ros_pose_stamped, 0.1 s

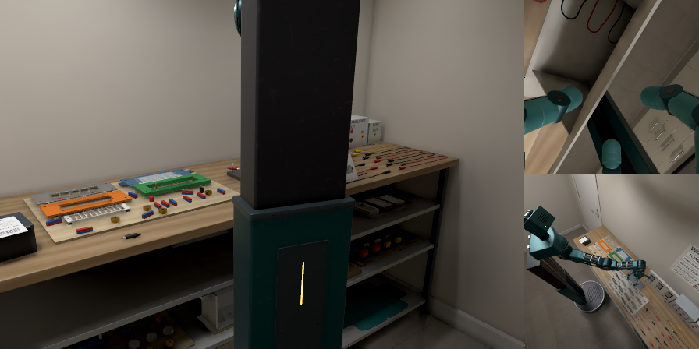R 540 -326 300, -43 -13 -89, -86 -25 45, 60, tips 0 -38 152, 33 19 153, -33 19 152. Base. Camera -875 385 503, 88 -37 -29, -38 -93 2
pose: {position: {x: 0.5398, y: -0.3262, z: 0.2999}, orientation: {x: 0.779, y: -0.583, z: -0.138, w: 0.184}}
gripper: {position: 0.0597}
thumb: {thumb_x: 0.0000, thumb_y: -0.0384, thumb_z: 0.1525}
index: {index_x: 0.0329, index_y: 0.0190, index_z: 0.1525}
middle: {middle_x: -0.0329, middle_y: 0.0190, middle_z: 0.1524}
base: {forward: 0.0000, left: 0.0000, turn_left: 0.000}

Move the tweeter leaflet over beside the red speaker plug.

pose: {position: {x: 0.5374, y: -0.3235, z: 0.2878}, orientation: {x: 0.781, y: -0.581, z: -0.137, w: 0.184}}
gripper: {position: 0.0599}
index: {index_x: 0.0332, index_y: 0.0187, index_z: 0.1529}
middle: {middle_x: -0.0331, middle_y: 0.0191, middle_z: 0.1527}
base: {forward: 0.0003, left: 0.0000, turn_left: 0.000}
